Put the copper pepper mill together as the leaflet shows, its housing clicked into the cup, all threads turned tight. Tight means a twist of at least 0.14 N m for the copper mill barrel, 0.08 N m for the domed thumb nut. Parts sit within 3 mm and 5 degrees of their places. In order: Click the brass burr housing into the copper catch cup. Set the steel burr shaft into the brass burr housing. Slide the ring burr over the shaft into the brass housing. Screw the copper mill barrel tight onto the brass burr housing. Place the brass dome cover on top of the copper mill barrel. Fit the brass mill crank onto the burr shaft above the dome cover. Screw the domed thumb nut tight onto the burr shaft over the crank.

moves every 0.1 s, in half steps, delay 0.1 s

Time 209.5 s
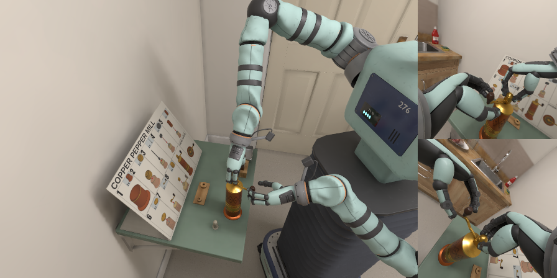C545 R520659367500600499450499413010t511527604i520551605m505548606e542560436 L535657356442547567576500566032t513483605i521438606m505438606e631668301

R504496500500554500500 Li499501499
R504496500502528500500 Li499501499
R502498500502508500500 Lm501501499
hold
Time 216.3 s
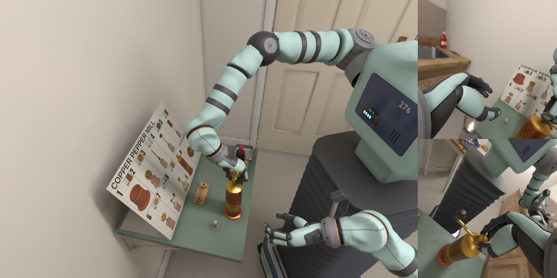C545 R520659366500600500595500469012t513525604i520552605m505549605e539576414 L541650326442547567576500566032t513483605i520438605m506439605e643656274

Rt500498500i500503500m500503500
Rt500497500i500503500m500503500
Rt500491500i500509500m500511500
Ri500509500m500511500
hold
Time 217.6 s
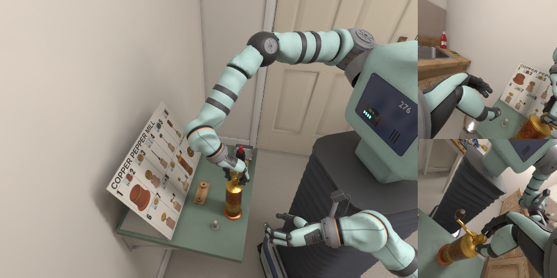C545 R520659366500600500595500469021t513522605i520556605m506556606e539577414 L541650326442547567576500566032t513483605i520438605m506439605e643656274

Rt500505500i500495500m500494500
Rt500501500i500499500m500494500
Rm500494499
Rm500493499
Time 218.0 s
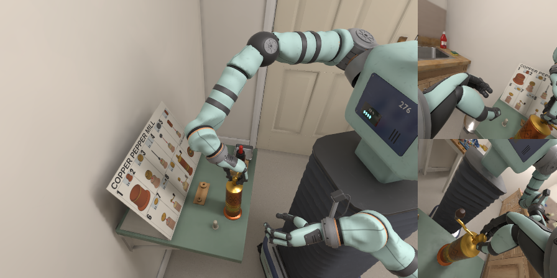C545 R520659366500600500595500469013t513526605i521553606m506550606e539577414 L541650326442547567576500566032t513483605i520438605m506439605e643656274

Rt500504499i499497499m500498499
Rt500508498i499495499m499498499
Ri499496499
Rt501508498m499498498
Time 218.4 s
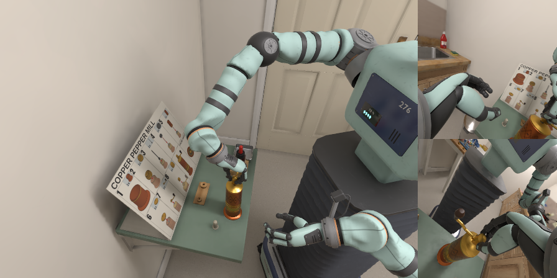C545 R520659366500600500595500469011t513526605i520553605m506546605e539577414 L541650326442547567576500566032t513483605i520438605m506439605e643656274

Rt501509497i499495498m500497498
R502496500t501508498
Ri499494498
R502496500
R502496498
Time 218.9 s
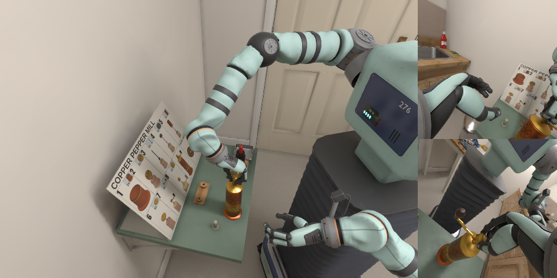C545 R520659366500600500595500469009t512527604i520553605m505545604e540577414 L541650326442547567576500566032t513483605i520438605m506439605e643656274

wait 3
Rt501504499i500497499m500499500
Rt500501500i500499500m500499500
Rt500499500i500501500m500501500
Rt500498500i500502500m500502500
Rt500498500i500502500m500503500
Rt500497500i500503500m500503500
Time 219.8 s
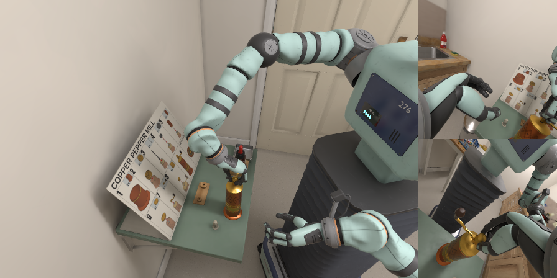C545 R520659365500600500595500469011t512526605i520554605m505546604e540577413 L541650326442547567576500566032t513483605i520438605m506439605e643656274

Rt500493500i500508500m500512500
Rt500490500i500510500m500516501
Ri500507500
Ri500503500
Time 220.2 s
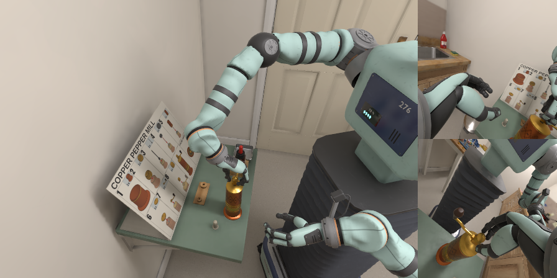C545 R520659365500600500595500469021t512522605i520559606m505552605e540577413 L541650326442547567576500566032t513483605i520438605m506439605e643656274

Rm500503500
Rt501506500i500497500m500497500
R502498506t501508500i500494500m500495500
R503498510m500495500
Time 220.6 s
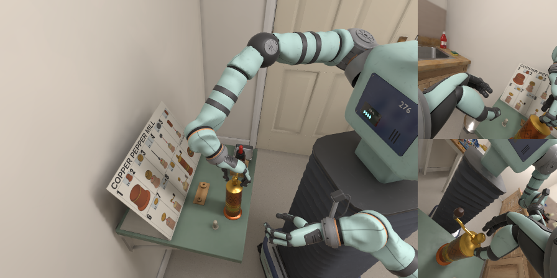C545 R520659365500600500595500469035t512516605i520564606m505563605e540577413 L541650326442547567576500566032t513483605i520438605m506439605e643656274

R503496510t500506500i500494500m500495500
R503496508t500505500i500494500m500495500
Rt500504500i500494500m500495500
Rt500505500i500494500m500494500
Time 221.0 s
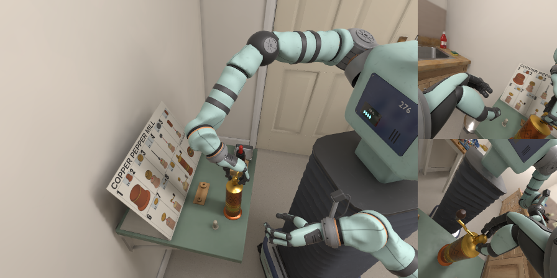C545 R520659366500600500595500469020t513524605i520557606m505556605e539576415 L541650326442547567576500566032t513483605i520438605m506439605e643656274

R502498502t500505500i500494500m500494500
Rt500501500i499499500m500494500
Rt500505498i499497499m500499499
Rt501510497i499496498m500498498
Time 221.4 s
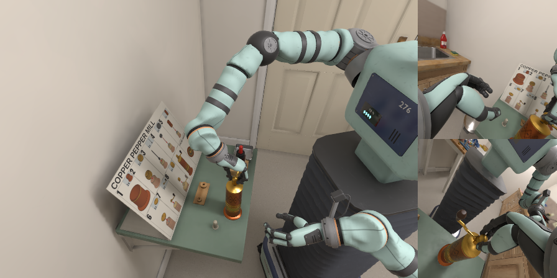C545 R520659367500600500595500469013t513526605i521552606m505552606e539576415 L541650326442547567576500566032t513483605i520438605m506439605e643656274

Rt501513496i499495498m500497498
Rt501511497m500496498
Ri499494499
R502498500m499495498
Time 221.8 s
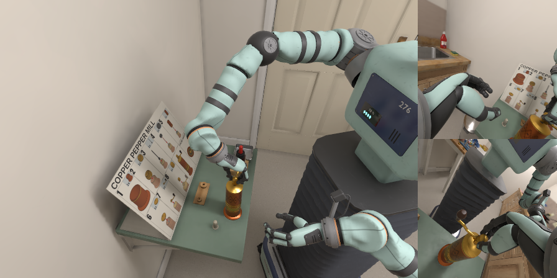C545 R520659367500600500595500469012t513527605i520552605m506552605e539576415 L541650326442547567576500566032t513483605i520438605m506439605e643656274

R500498498t500511497i499494498
R500498498
hold
hold
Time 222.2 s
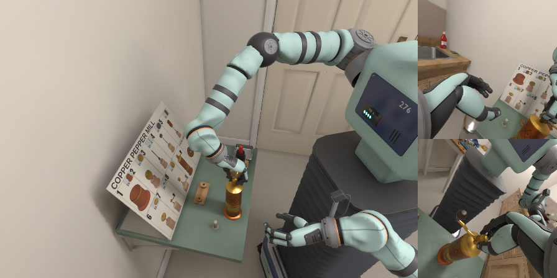C545 R520659366500600500595500469011t513527605i520552605m505551605e539577414 L541650326442547567576500566032t513483605i520438605m506439605e643656274

hold
hold
R502496502500506500500
R502496502500512500500
hold
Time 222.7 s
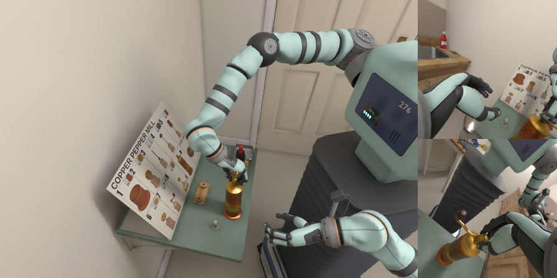C545 R520659366500600500595500467011t512528605i520552605m505551605e539577414 L541650326442547567576500566032t513483605i520438605m506439605e643656274

Rt502509498m501497499
Rt502508498i499495499
hold
R502498502500502500500
R502498502500508500500
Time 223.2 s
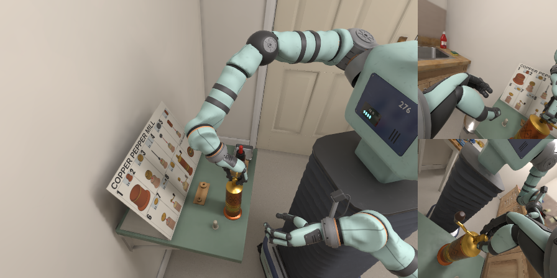C545 R519659366500600500593500464011t513527605i521552606m506551605e539576415 L541650326442547567576500566032t513483605i520438605m506439605e643656274

R502498502498514500500
hold
R502498502500504500500
R502498502
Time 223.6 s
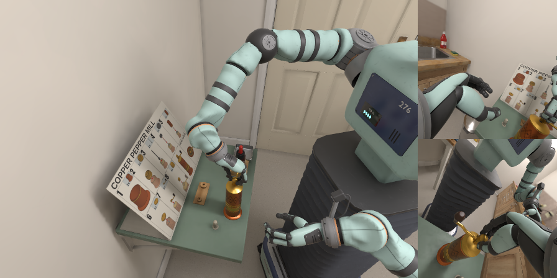C545 R520659366501600499591499458011t513527605i521552606m506551605e539576417 L541650326442547567576500566032t513483605i520438605m506439605e643656274

Rt502509497
hold
Rt501504499i499497499m500498499
Rt500500501i500501500m500501500
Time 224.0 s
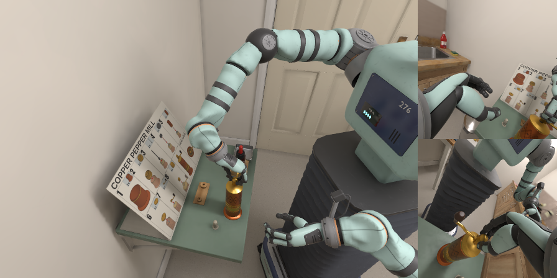C545 R520659366501600500590499457011t513528605i521552606m506551605e539576417 L541650326442547567576500566032t513483605i520438605m506439605e643656274

Rt500499500
Rt500499500i500502500m500502500
Rt500498500i500502500m500502500
Rt500496500i500504500m500504500
Rt500491500i500508500m500509500
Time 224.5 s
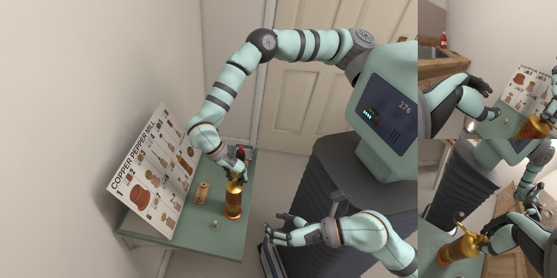C545 R520659366501600500590499457016t512525605i521554606m506553605e539576417 L541650326442547567576500566032t513483605i520438605m506439605e643656274

Rt500490500i499509500m500510500
Rm500507500
hold
Rt500499499
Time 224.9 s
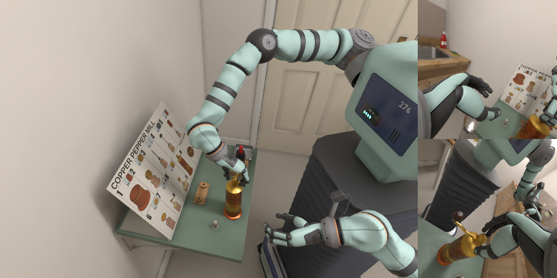C545 R520659366501600500590499457034t512516605i520563606m506563605e539576417 L541650326442547567576500566032t513483605i520438605m506439605e643656274

hold
R502494502
R502480502
R502462504
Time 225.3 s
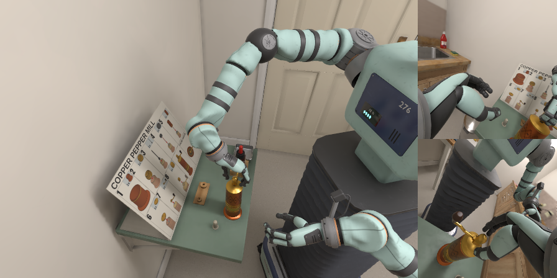C545 R520659366500600500590499457035t512515604i520564606m506563606e539575417 L541650326442547567576500566032t513483605i520438605m506439605e643656274

R505442512
R506430522
R507430540
R510436553e508454556
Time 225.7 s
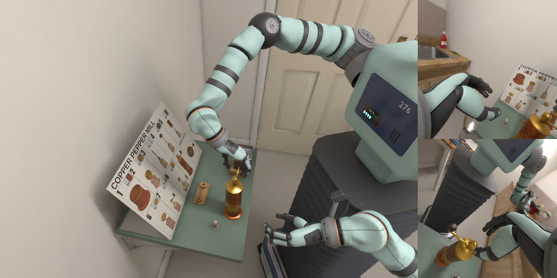C545 R520646369500600500590500457036t512515604i520564606m506563606e540567421 L541650326442547567576500565032t513483605i520438605m506439605e643656274

R511448557e507468562
R508462554
R505470544
R505478532
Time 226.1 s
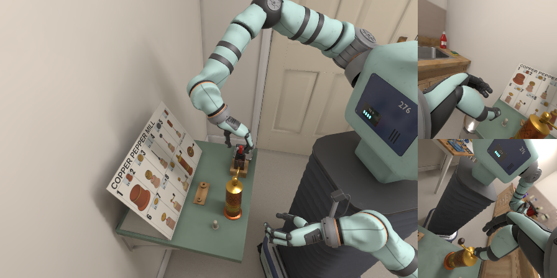C545 R522636380500600499590500457036t512515604i520564606m506563606e543558433 L541650326442547567576500566032t513483605i520438605m506439605e643656274

R505486516
R504494506
hold
hold
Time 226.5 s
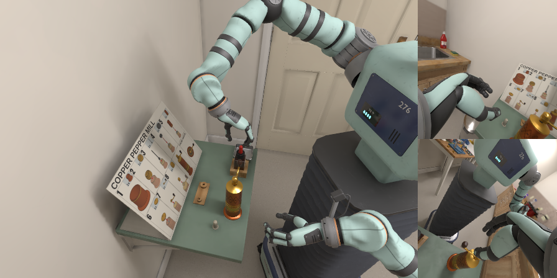C545 R522634383500600500590499457036t512515604i520564606m506563606e544556437 L541650326442547567576500566032t513483605i520438605m506439605e643656274

hold
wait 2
R502500502
hold
hold
